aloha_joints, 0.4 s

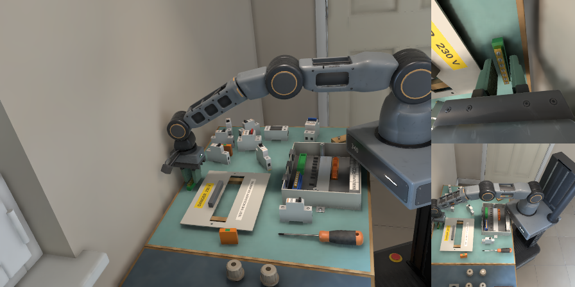R joints 21 78 39 0 63 -76, 645 -228 29, 0 0 -100, 82 -57 0, 23. Torso joints 547. Base. Camera 670 799 703, -10 -87 -49, -97 20 -16
[0.371, 1.365, 0.686, 0.000, 1.095, -1.334, 0.25, 0.547, 0.000, 0.000, 0.000]

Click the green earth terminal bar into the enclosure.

[0.371, 1.365, 0.686, 0.000, 1.094, -1.334, 0.00, 0.547, 0.000, 0.000, 0.000]
